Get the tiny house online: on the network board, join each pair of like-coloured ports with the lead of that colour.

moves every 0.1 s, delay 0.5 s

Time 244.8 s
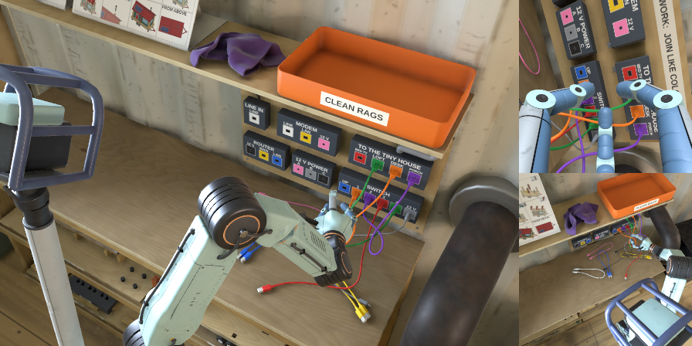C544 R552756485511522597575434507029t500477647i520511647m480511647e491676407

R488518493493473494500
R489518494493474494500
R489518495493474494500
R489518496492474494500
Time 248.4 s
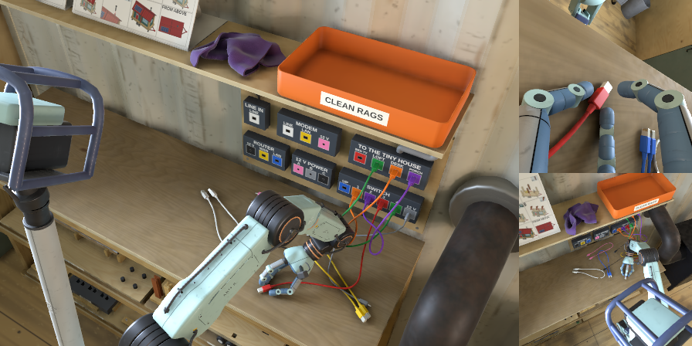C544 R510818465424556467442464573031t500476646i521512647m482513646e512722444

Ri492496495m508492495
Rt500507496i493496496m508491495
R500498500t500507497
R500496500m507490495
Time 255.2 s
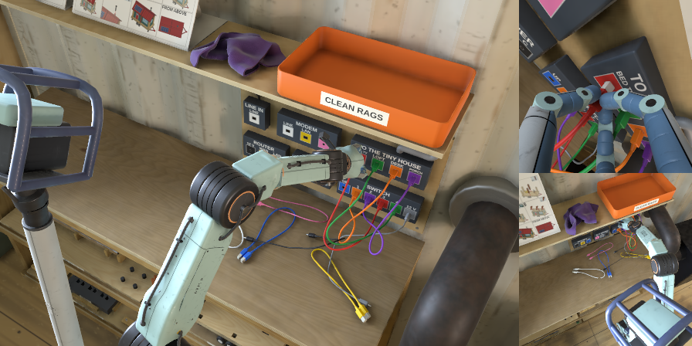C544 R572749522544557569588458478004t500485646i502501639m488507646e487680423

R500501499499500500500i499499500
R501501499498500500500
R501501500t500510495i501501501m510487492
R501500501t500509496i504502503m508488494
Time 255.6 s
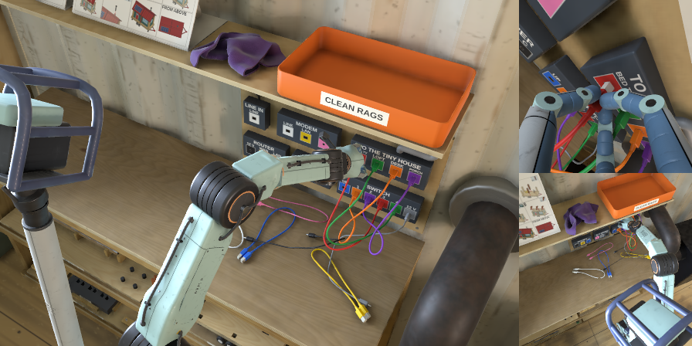C544 R572749522544557569588458478004t500485646i502501639m488507646e487680423

R501500502
R501500502t500507497i503502502m506491496
Rt500505498i502502501m505493497
R501500501m505493496
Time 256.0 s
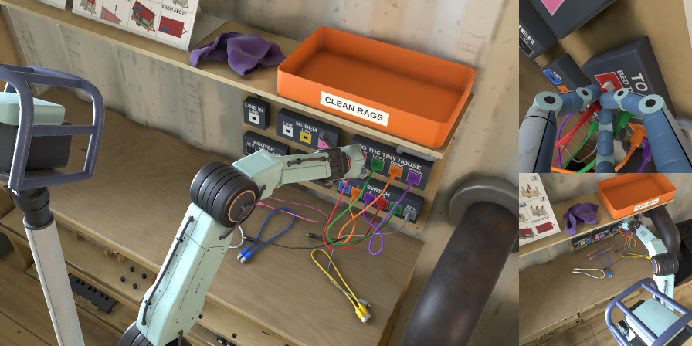C544 R572749522544558568588458479004t500485646i502501640m488507646e487680423

R502500502t500507497i499500499m507492495
R502501502t500506497i500500499
R502501502t500508497i498499499m508491495
R502500503t500509496i497498498m509490494
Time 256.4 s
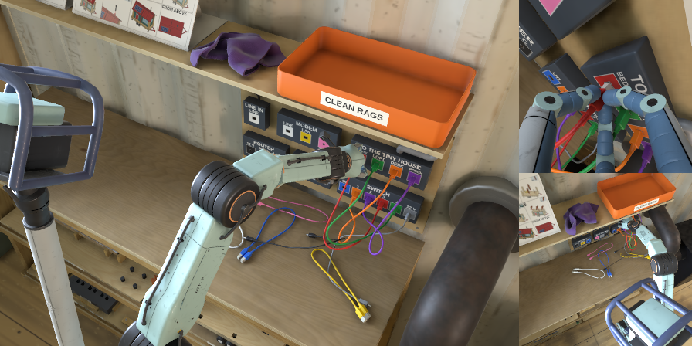C544 R572749522544558568588458479008t500485646i506503642m487507646e487681423

Rt500510495i496498497m511489492
R502500503t500511494i495497496m513489491
Rt500513494i495497497m514488490
Rt500512494
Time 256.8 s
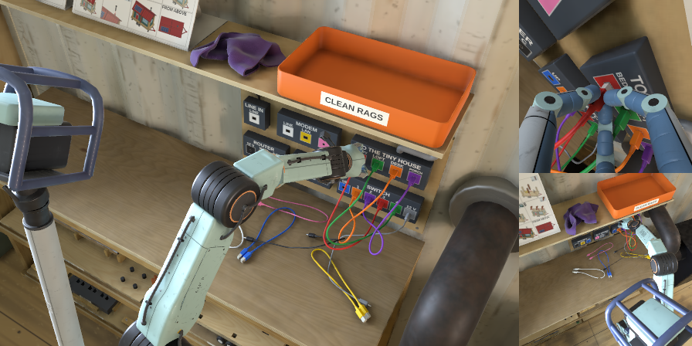C544 R572750523544558568588458479008t500485646i506503642m487507646e488681424

hold
hold
R501502502501499500500t500519489i490494492m522483483
R501502504503498499500t500524486i485491487m527480477
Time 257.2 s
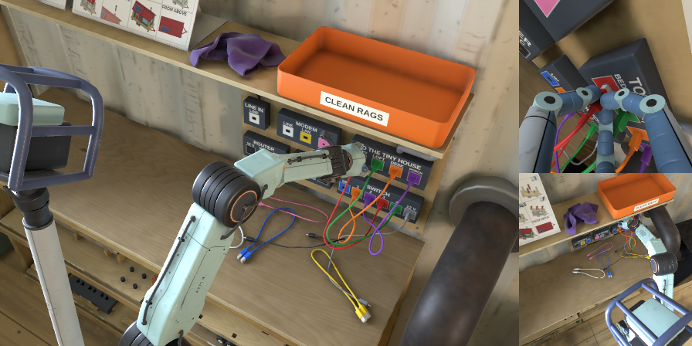C544 R573749523544558568588458479004t500485645i502501639m488507645e488681424

R502502504504498498500t500524485i484491486m528480476
R502502504504499497500
R503503505503500497500i487492489
R504503507
R505502509i488493491
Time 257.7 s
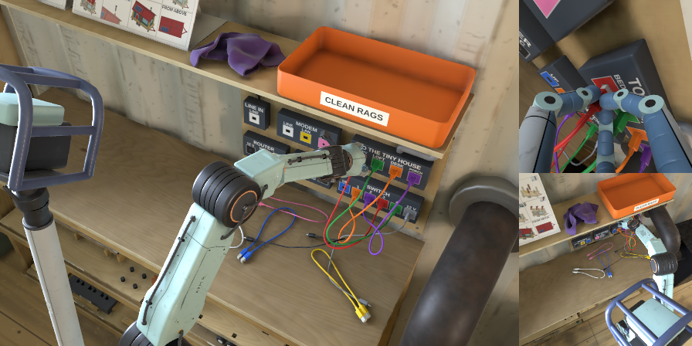C544 R573749523544558569588458479004t500486645i501501639m488507645e488681424

R506502510
R506503510
R506503510i487493491m530483476
R507503512
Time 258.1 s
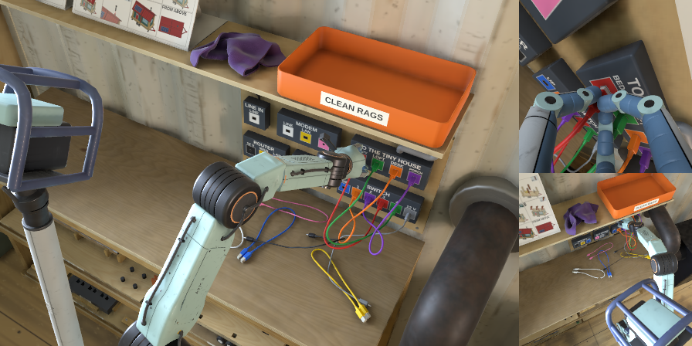C544 R573749524545553572587456478003t500486645i499499636m488507645e489681424

R508504513
R508505511
R502504503
hold
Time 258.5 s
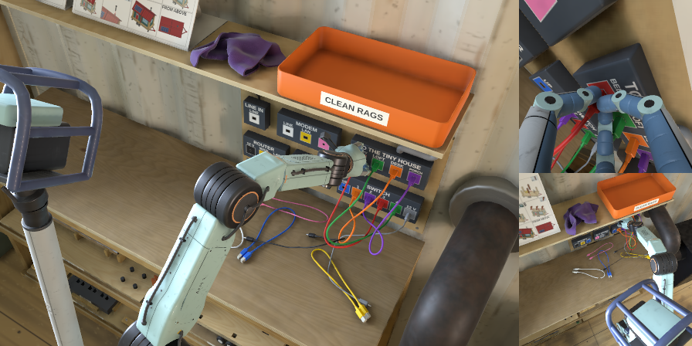C544 R574749525545552572587456478003t500486645i499499636m488507645e489682425

hold
hold
hold
hold
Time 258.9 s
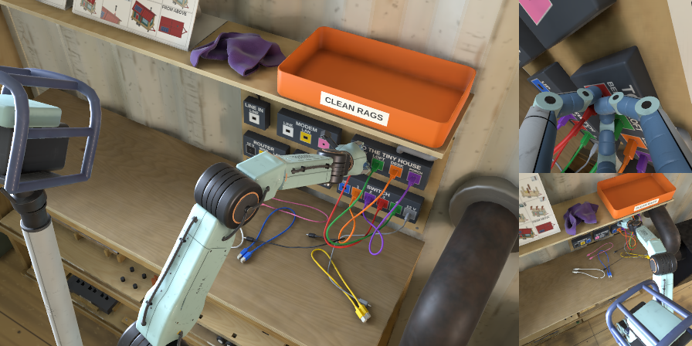C544 R574748526545552572587456478004t500486645i496497634m491508644e490683426

R504505503t500519488i494496495m522483481
R503505502t500499497i513507506m503495495
R502505500t500472502i538522512m475511503
R501504498t500463503i546526512m463518503
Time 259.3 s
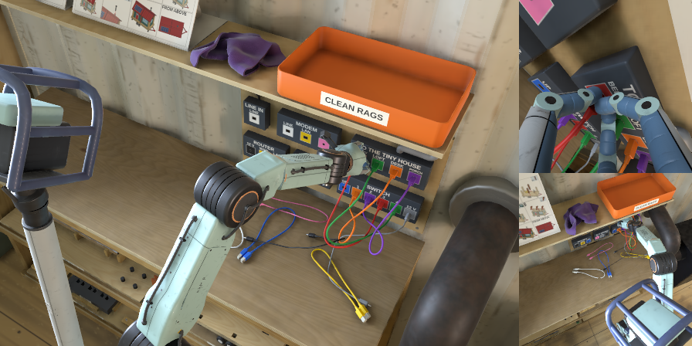C544 R574748526545552572587456478004t500487645i496498635m492509644e489682425

R496497492t500463502i543526507m458520503
R491490489t500482500i543527503m473512500
R484492482499499500500i541524500m480510498
R475494475498498500500i536521498m486508498
R464504472494495499500t500501500i516509498m491506498
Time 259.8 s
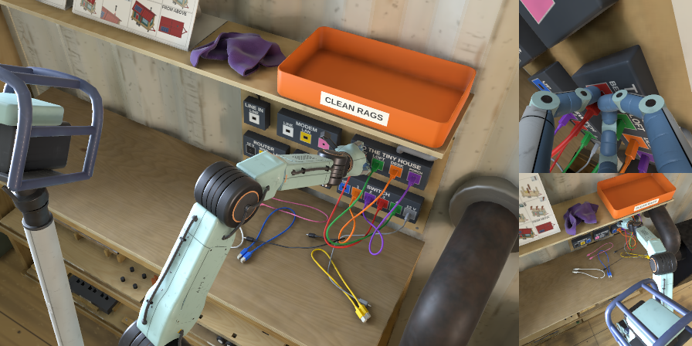C544 R574749526545552572587456478009t500481644i505502639m491510643e489682425

R456515473489490498500i494496502m501500500
R454525477485486497500i486491503m507497501
R455532481482484495500i486492502
R459534485482482495500i492495501m506497501
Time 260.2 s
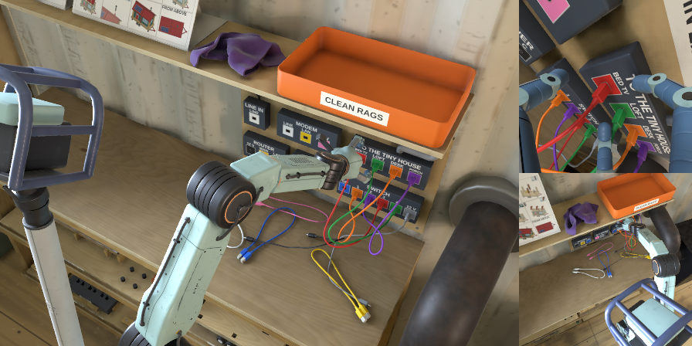C544 R569747520545552573587455479088t500447647i544526646m454525647e485678420

R462534488482481495500
R467534490482481497500
R470532493483481499500
R473530494482482500500
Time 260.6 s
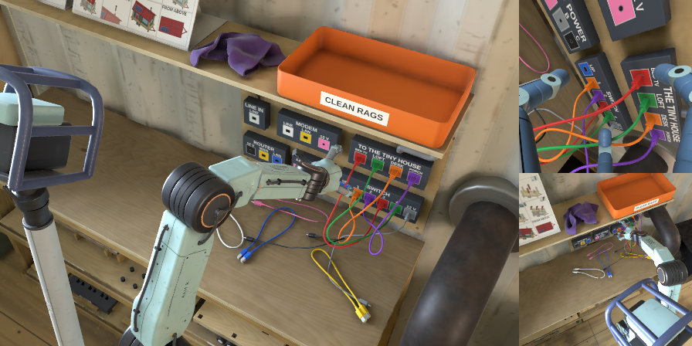C544 R552752509537560570587450497099t500448647i554531646m449529646e476671412

R475527495481483501500
R478525496479484501500
R480524497479486500500
R482523497478487500500
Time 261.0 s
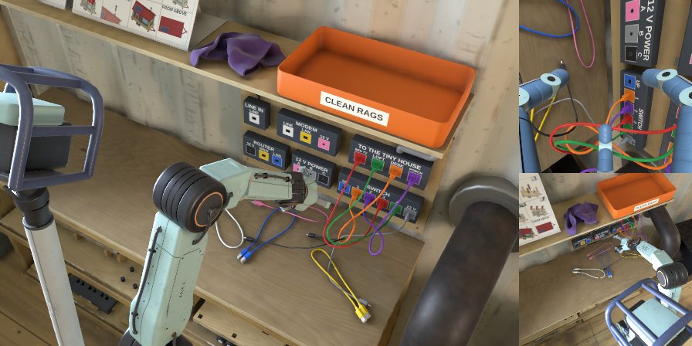C544 R535767503525575561578448533089t500448647i546526647m454526647e473670412

R482523497477488499500
R483522498477489498500
R483523498477490497500
R483524498477491496500
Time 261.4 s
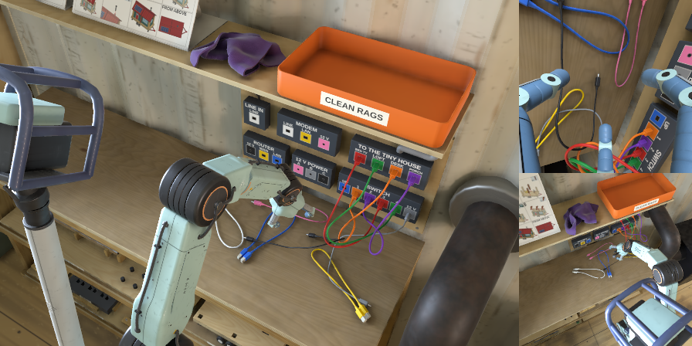C544 R524779500511590541566462565089t500448647i546526647m455526647e475673418

R484525498478492495500
R487525497485495496500
R491523497
R496513497499500500500
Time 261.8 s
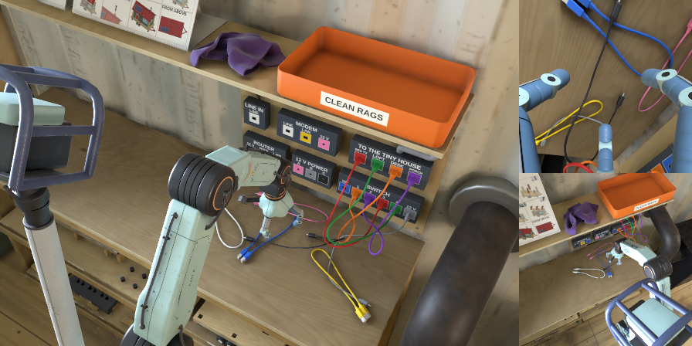C544 R516790498508599511552487584089t500448647i546526647m455526647e476679429

hold
R500500500
hold
R499502500
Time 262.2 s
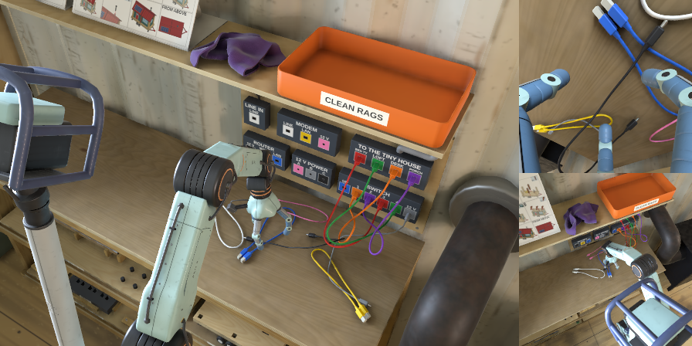C544 R509801497515597482542510590089t500448647i546526647m455526647e475689442

R498511498
R498522496500501500500
R499527496
R501525497
R501515498
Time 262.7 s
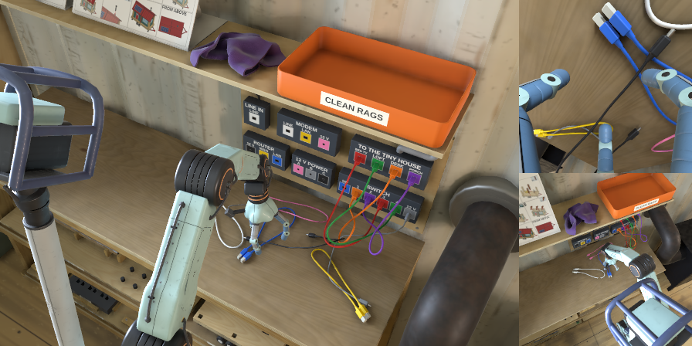C544 R508804496515597481542511590089t500448647i546526647m455526647e476690444

hold
hold
hold
Ri502502500
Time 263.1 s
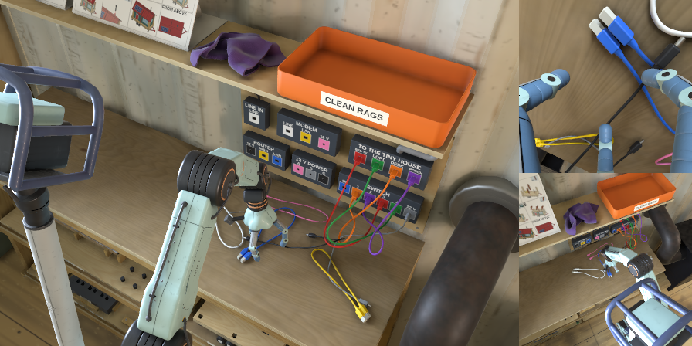C544 R508812495514597481543511590089t500448647i546526647m455526647e477693447

R500501500
R501501500i502502500
R506501497
R513501493i502502500
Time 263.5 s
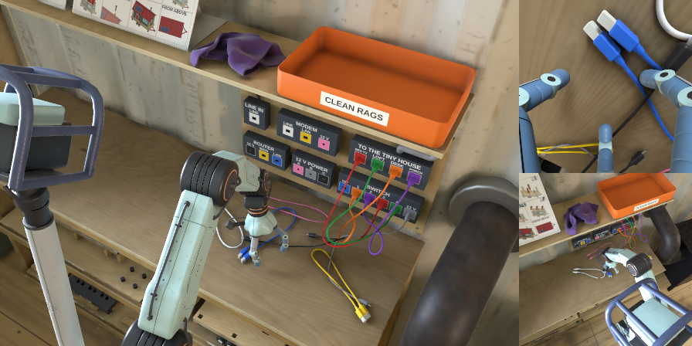C544 R508816494514597481543511590087t500448647i544525647m455526647e477695448

R519501488
R522501486
R518501490
R511501494i498500501
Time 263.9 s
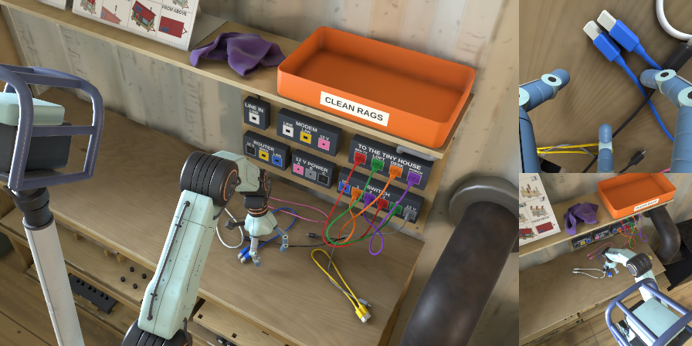C544 R508816494514597481543511590088t500448647i545526647m455526647e477695448

R505501497
Ri497500501
hold
Ri497499500
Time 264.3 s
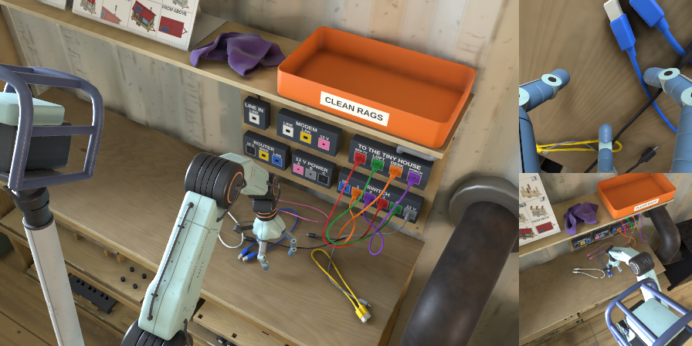C544 R515816490514597482543511590090t500448647i548527646m455526647e481694446

Ri497499500
Ri497499500
hold
hold
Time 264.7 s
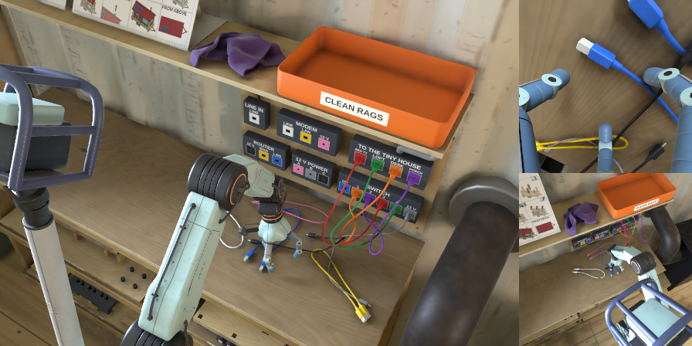C544 R518816488514597482543511590090t500448647i547527647m455526647e482694445

hold
hold
hold
R498489501499498501500t500502500i497498500m502499500
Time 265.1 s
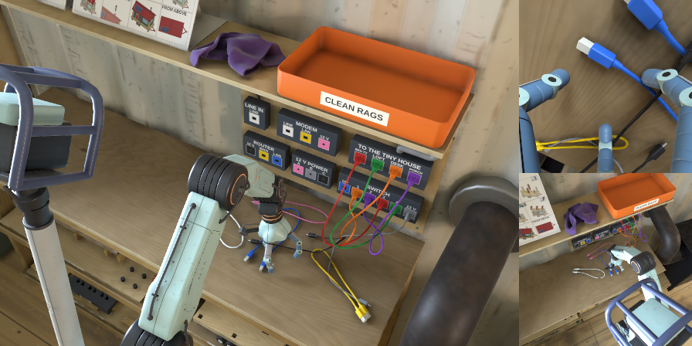C544 R518816488514597481543511590089t500448647i546527647m455526647e482694445

R497478502499495503500t500512500i489493500m510494500
R495478503499489508500m510494500
R494483502499482514500t500512500i490494500m510494500
R494488502499479517500t500512500i490494500m511494500
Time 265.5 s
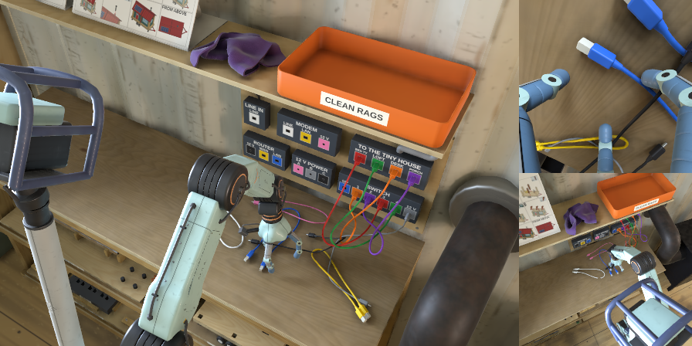C544 R518816488514597481543511590088t500448647i545526647m455526647e482694445

R494490503499479517500t500512500i490494500m511494500
R494492502499479516500t500513500i489494500m511494500
R493493502499479516500t500508500i493496500
R493494502499479517500t500508498i490494497m510494497
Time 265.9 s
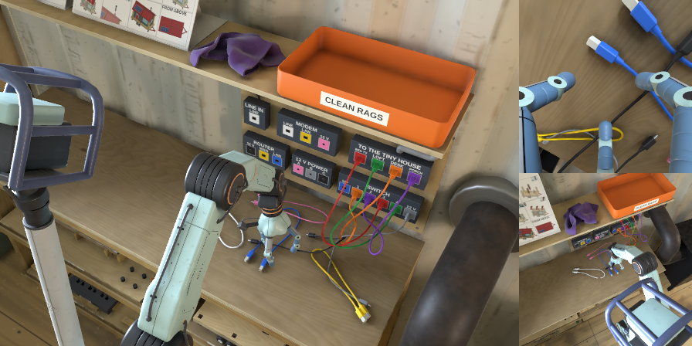C544 R516809489510598481534514593071t500457647i537522647m462522647e481691442

R493495502499479517500t500504500i496498500m504498500
R492496502498479516500t500508497i490494496m510494496
R492497502498479516500t500517492i480489489m520489489
R491498502499479517500t500504498i495497498m505497498
